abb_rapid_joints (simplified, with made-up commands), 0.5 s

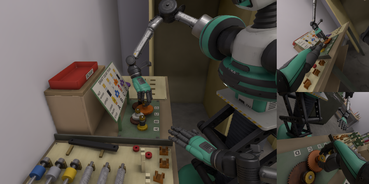R joints -42 135 15 103 -15 51 62, 403 -242 79, 2 0 -100, -37 93 0, 21, tips 15 29 124, 24 63 126, 6 65 126, -10 43 56, -22 42 51. L joints -1 79 -32 131 125 -18 -80, 320 109 52, 16 -44 -88, -31 83 -47, 28, tips 55 -104 74, 26 -141 101, 5 -153 102, -18 -145 97, -40 -122 85. Torso joints 236. Base. Camera 575 507 547, -16 -87 -47, -98 20 -3
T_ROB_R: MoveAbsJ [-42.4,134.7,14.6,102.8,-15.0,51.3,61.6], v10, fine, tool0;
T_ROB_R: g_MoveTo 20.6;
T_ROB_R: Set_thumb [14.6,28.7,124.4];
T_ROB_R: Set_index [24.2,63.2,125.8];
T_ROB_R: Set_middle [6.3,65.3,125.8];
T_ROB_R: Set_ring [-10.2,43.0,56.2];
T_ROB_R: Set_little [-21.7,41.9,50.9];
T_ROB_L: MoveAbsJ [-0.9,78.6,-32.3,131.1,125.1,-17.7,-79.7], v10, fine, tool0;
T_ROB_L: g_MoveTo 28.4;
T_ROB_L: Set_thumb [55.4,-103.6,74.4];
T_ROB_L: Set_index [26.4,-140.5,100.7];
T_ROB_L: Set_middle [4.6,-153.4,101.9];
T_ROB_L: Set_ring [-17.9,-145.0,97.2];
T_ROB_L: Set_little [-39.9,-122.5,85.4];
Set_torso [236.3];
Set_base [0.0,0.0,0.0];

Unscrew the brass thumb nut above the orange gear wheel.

T_ROB_R: MoveAbsJ [-52.3,138.2,27.7,94.5,-29.3,69.9,48.0], v150, fine, tool0;
T_ROB_R: g_MoveTo 22.0;
T_ROB_R: Set_thumb [15.0,27.7,124.2];
T_ROB_R: Set_index [24.1,64.5,125.7];
T_ROB_R: Set_middle [6.3,66.7,125.9];
T_ROB_R: Set_ring [-10.1,42.2,56.7];
T_ROB_R: Set_little [-21.5,40.8,51.9];
T_ROB_L: MoveAbsJ [-0.8,78.7,-32.3,131.3,124.8,-17.6,-79.4], v10, fine, tool0;
T_ROB_L: g_MoveTo 28.5;
T_ROB_L: Set_thumb [55.8,-103.8,73.6];
T_ROB_L: Set_index [26.9,-143.2,97.1];
T_ROB_L: Set_middle [4.9,-153.0,102.0];
T_ROB_L: Set_ring [-18.1,-144.7,97.1];
Set_base [0.0,-0.1,0.0];
